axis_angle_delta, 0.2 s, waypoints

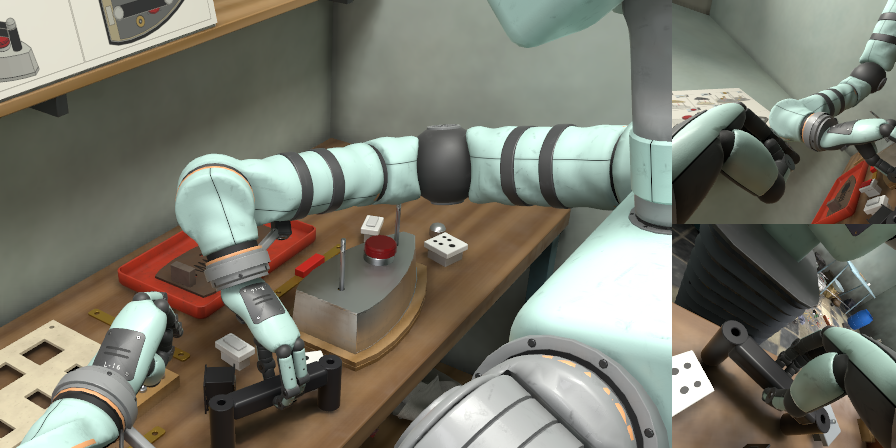R 413 30 54, 0 0 -100, -93 36 0, 18, tips 13 25 104, 20 56 105, 5 55 105. L 451 132 166, 33 -78 -53, -20 48 -85, 0, tips 18 -37 67, 15 -39 104, 5 -37 62. Base. Camera -43 596 650, 50 -72 -49, -82 -58 3

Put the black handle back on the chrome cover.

right position: 0.0 -0.3 2.9; rotation: 0.00 -0.70 0.72 0.4; gripper: 0.3; thumb: 0.2 2.0 -0.7; index: -0.2 -1.1 -0.3; middle: 0.0 -1.1 -0.4
left thumb: 0.0 0.0 0.0; index: 0.0 -0.1 0.1; middle: 0.0 0.0 0.0
